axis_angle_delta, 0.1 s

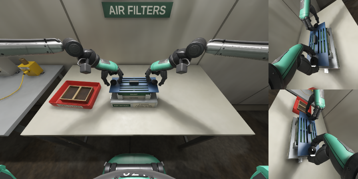R 478 -108 943, 0 -1 -100, 48 88 -1, 42, tips 15 18 124, 24 75 125, 6 75 125, -10 40 66, -22 40 59. L 478 107 941, 0 1 -100, -44 90 1, 43, tips 15 -18 124, 24 -76 126, 7 -76 125, -10 -41 66, -21 -40 59. Base. Head 0 41. Camera 145 0 1274, 65 0 -76, 0 -100 0

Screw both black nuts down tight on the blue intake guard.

right position: 0.1 0.0 -0.1; rotation: 0.01 0.00 1.00 18.9; gripper: 4.2; thumb: 0.0 0.0 0.0; index: 0.0 0.0 0.0; middle: 0.0 0.0 0.0; ring: 0.0 0.0 0.0; little: 0.1 -0.1 0.0
left position: 0.0 0.0 0.0; rotation: 0.00 0.00 1.00 18.4; gripper: 4.3; thumb: 0.0 0.0 0.0; middle: 0.0 0.0 0.0; ring: 0.0 0.0 0.0; little: 0.0 0.0 0.0
base: 0.0 0.0 0.0
